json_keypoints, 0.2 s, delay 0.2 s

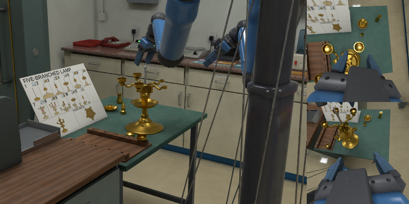R 384 -301 323, 58 40 -71, 56 -83 0, 94. L 625 -116 309, 47 2 -88, 1 -100 -2, 58. Base. Camera -761 1186 673, 68 -68 -28, -70 -71 2
{"right": {"points": [314.3, -348.7, 408.2, 352.3, -254.1, 323.1, 416.1, -348.2, 323.0]}, "left": {"points": [569.1, -118.3, 415.3, 625.3, -155.1, 308.5, 624.8, -77.3, 309.8]}, "base": [0.0, 0.0, 0.000]}

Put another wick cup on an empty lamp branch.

{"right": {"points": [314.0, -348.4, 408.4, 352.1, -253.9, 323.3, 415.9, -348.0, 323.3]}, "left": {"points": [499.2, -76.2, 461.0, 554.0, -116.0, 354.5, 557.2, -38.3, 355.6]}, "base": [0.0, -0.1, 0.000]}
